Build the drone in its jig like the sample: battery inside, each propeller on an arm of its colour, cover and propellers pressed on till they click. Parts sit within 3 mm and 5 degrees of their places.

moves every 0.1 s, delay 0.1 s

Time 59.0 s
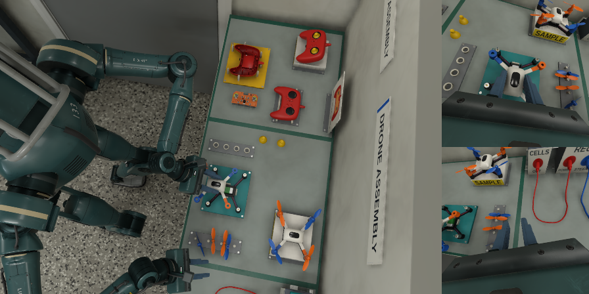C572 R487789251569572506508500400025e388746204 L496797314572568486481500402036e468757396

hold
hold
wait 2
L509500498
L519501496e501495498
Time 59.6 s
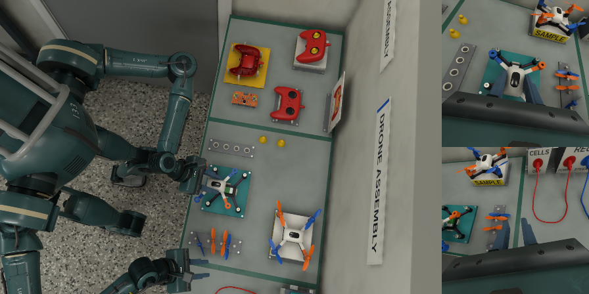C572 R487789251569572506508500400025e388746204 L496797314572568486481500402036e468757396

L520503496
L516505497
L509509498
L503512499
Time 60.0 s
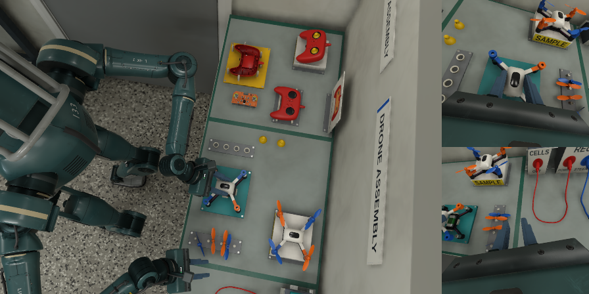C572 R487789251569572506508500400025e388746204 L504798312572568486481500402036e468756395

L500512500
L499511500
L499507500
hold
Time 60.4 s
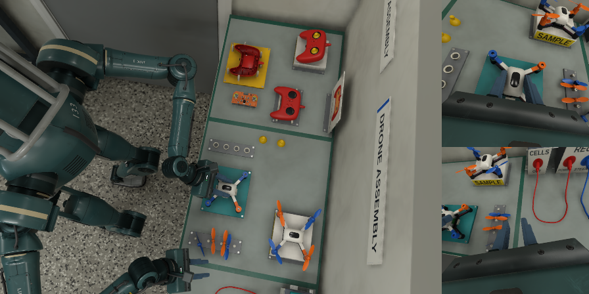C572 R487788251569572506508500400025e388746204 L505802312572568486481500402036e467759395

hold
hold
hold
L501503500
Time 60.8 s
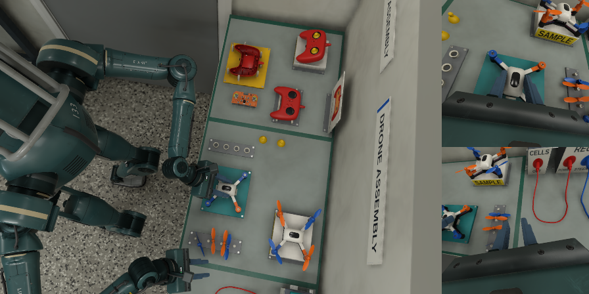C572 R487789251569572506508500400025e388746204 L505804312572568486481500402036e467759395

L501506500
L500510500
L501513500
L501516500
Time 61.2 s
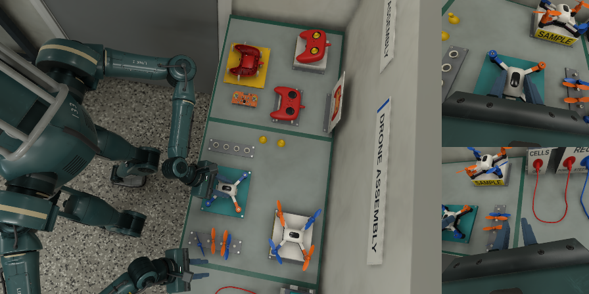C572 R487788251569572506508500400025e388746204 L505804312573567486481500402036e467760394

L501518500
L501518500
hold
L501518500501500503500
L501517500
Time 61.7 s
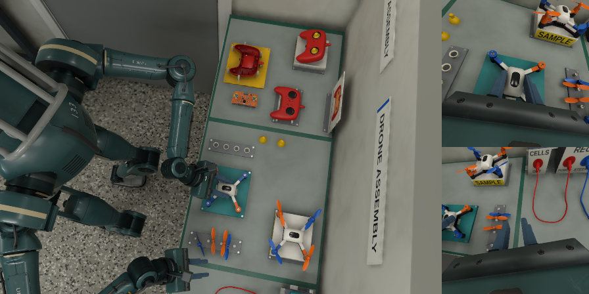C572 R487788251569572506508500400025e388746204 L505804312574566486481500402036e467760394

L501512500
L501507500
L501501500
L500497500
L500496500
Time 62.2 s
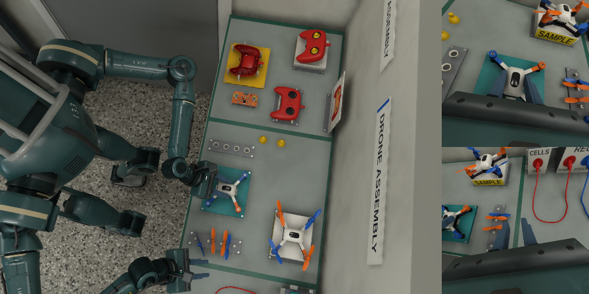C572 R487789251569572506508500400025e388746204 L505804312572568486481500402036e467760394

hold
hold
hold
hold
L500498500
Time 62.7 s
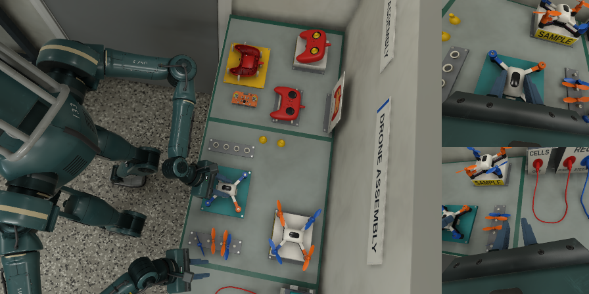C572 R487789251569572506508500400025e388746204 L505803312572568486481500402036e467759394

L500497500
hold
hold
hold
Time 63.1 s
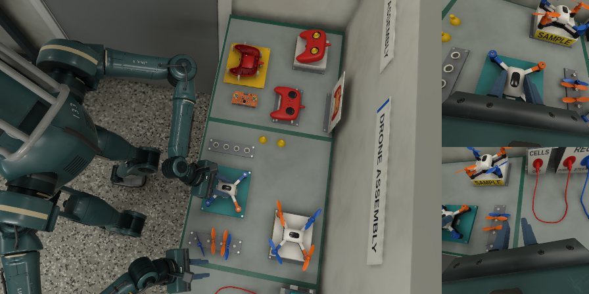C572 R487789251569572506508500400025e388746204 L505802312572568486481500402036e467759394

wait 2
L500504500
L500506500500500500518
L500505500
hold
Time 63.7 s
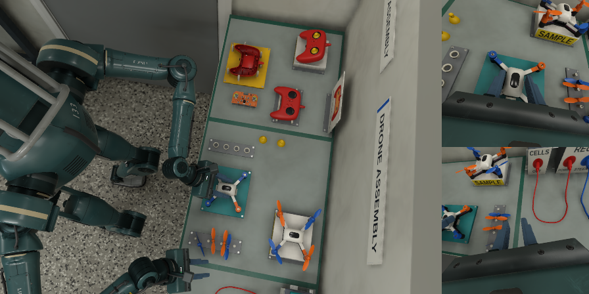C572 R487789251569572506508500400025e388746204 L505804312572568486481500402046e467760394

hold
hold
hold
R500505507500501500540 L500490501
R500510516500502500540 L500480504e503488505
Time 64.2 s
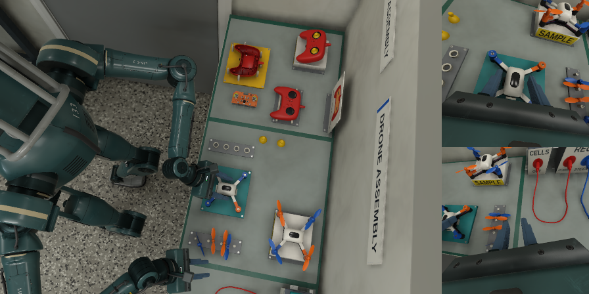C572 R487789251569572505508500400025e388746204 L505804312572568486481500402054e467760394

R500516525500502500540 L499477517500504500500e503483522
R500521531500503500540 L498480532500507500500
R501521533500504500540 L498484541499508499500
R500520530500503500540 L498487544499509499500
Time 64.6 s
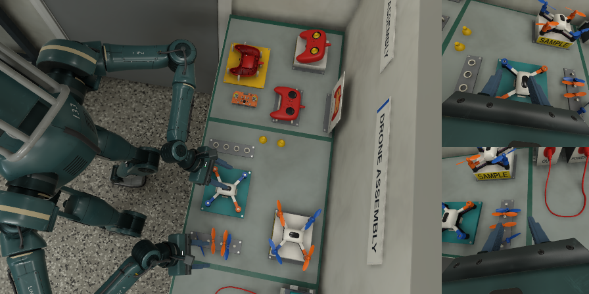C572 R487797262569572503504500400056e396750207 L504794322571568481474500403054e468754404

R500515523500502499537 L497489543500509500500
R500510515 L497490539500508500500
R500505507500501500500 L498492529500506500500
L499495519500504500500e488491523
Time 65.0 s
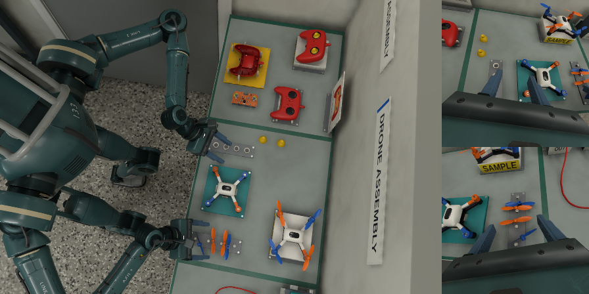C572 R487803271569572500501500400092e404756211 L502789340569567472462500408054e460750429

R500500499 L500498509
hold
hold
hold
hold
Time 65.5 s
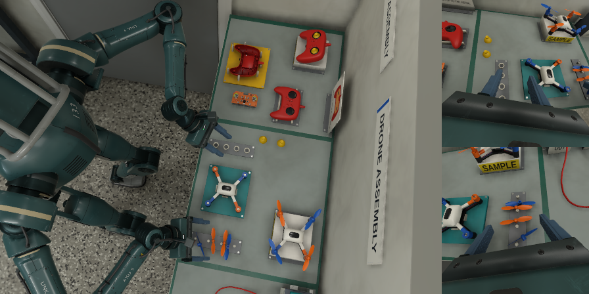C572 R487803271569572500500500400098e405756211 L502788344568567470460500409054e457748435

R505501498500502500460
R511501497500503499460
R513501497500504499460 L500500500
R513501496500504499460
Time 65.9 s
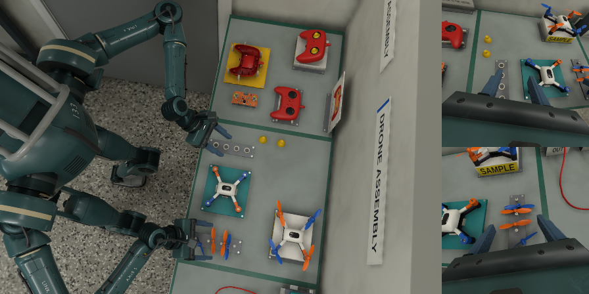C572 R490803270570572498497500400084e406757212 L502788344568567470460500408054e457748435

R513501496500504499460
R513501497500504499460
R512502496499504499463
R512502496499504499500
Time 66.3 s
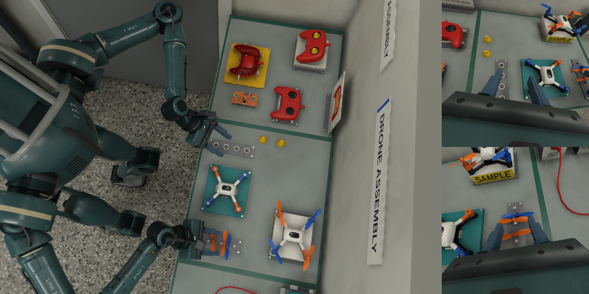C572 R496803269571571493491500400048e410758214 L502788344568567470460500408054e457748435

R512501496500505499500
R513501496500505499500
R512502496500504499500
R511504497500504499500
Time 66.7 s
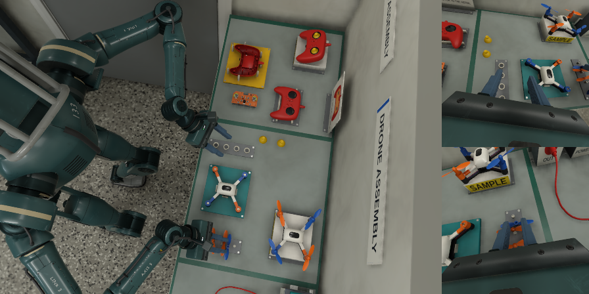C572 R502804267571570488484499401024e413759217 L502788344568567470460500408054e457748435

R507508498
R503511499
R501507500
R500502500
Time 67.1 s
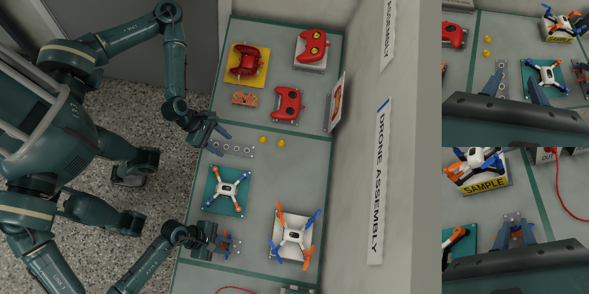C572 R504808266571569486481499402024e415761219 L502788344568567470460500408054e457748435

hold
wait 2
R500500500500500500476
hold
hold
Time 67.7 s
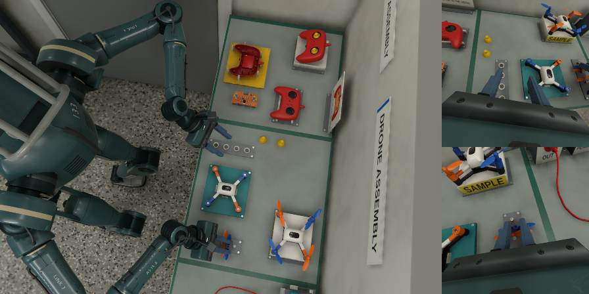C572 R504808266571569486481500402015e415761219 L502788344568567470460500408054e457748435

hold
hold
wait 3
R500490501 L500497498499502503476
R500479502500500499500 L500494496497504506500
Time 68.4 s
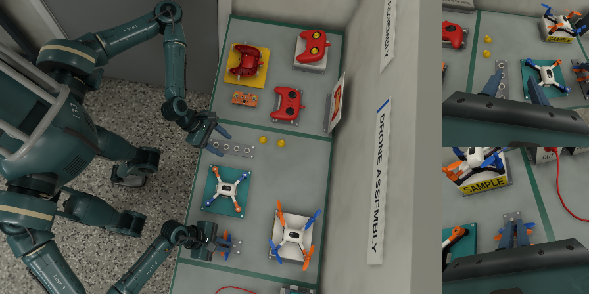C572 R504808266571569486481500402009e415761219 L502788344568567470460500408054e457748435

R499476507500500493500 L501489495496506509500
R497478512500500487500 L501486493495507512500
R496479515500500483500 L500485491494508514500
R496478516500500482500 L500485492493508515500
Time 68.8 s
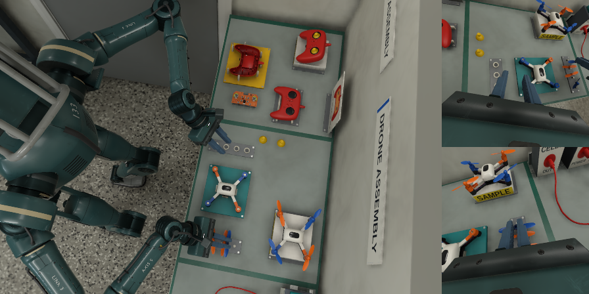C572 R504798269578561486481501402009e415760218 L502784341556573460453488413030e456745436

R495477517499500482500 L500484492493508515500
R495477518500500482500 L500483491494508514500
R495477517500500482500 L499484491494508514500
R494477516500500482500 L499484492493508514500
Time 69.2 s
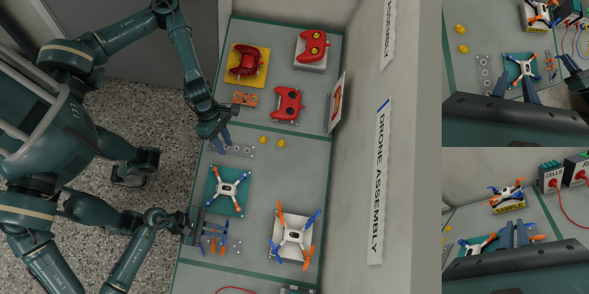C572 R501788277591538486482507402009e414764219 L503776337533578447447469421030e457742436

R494477517500500481500 L499484492493508514500
R494476517500500481500e506509509 L499483492494509515500
R494477516500501482500e508508510 L499483492494509515500
R493476517499500482500 L499482492493508514500
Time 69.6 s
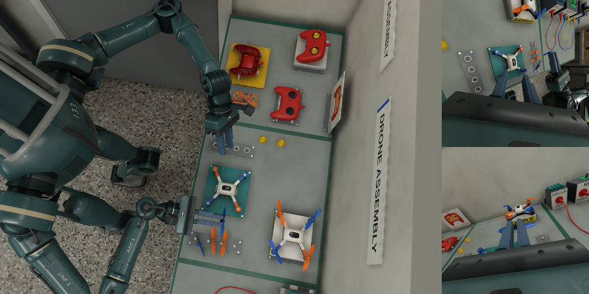C572 R498778284598511486484512402009e416769223 L502769334509577436447449432030e459742432

R493476517499500482500 L499482492493508514500
R493476516500500482500 L500481492494508514500
R492477516500500482500 L500481493494508514500
R492477517500500481500 L499481493493508514500
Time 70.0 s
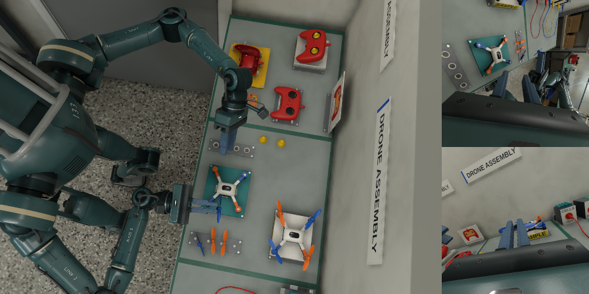C572 R495767291598484485488516402009e419773228 L502761330484568429452432445030e463743424

R491477517500500481500 L499481493493508514500
R491478516500500482500e512503514 L500481494494508514500
R491477516499500482500 L501480494494508514500
R491476517499500482500 L501480493494508514500
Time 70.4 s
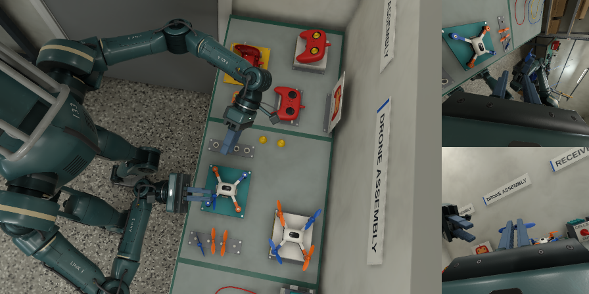C572 R491757299589457485493519402009e424776234 L502752328461555426462417459030e467743413

R490478517500500482500 L501480493494508514500
R490479516500500482500 L501481494494508514500
R490479516500500483500 L502481495494508513500
R490480515500500485500 L500482494495507512500
